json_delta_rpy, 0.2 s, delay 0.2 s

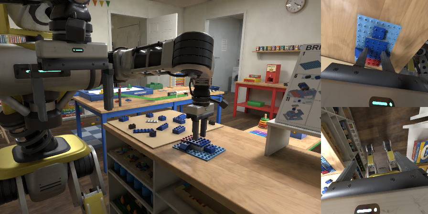R 278 20 1049, 0 0 -100, 0 -100 0, 110. L 186 488 857, 0 0 -100, 10 -100 0, 38. Base. Camera 676 -103 1144, -75 61 -23, 63 78 1

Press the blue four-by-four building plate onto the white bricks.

{"left": {"position": {"x": 0.0, "y": -0.1, "z": -6.7}}}
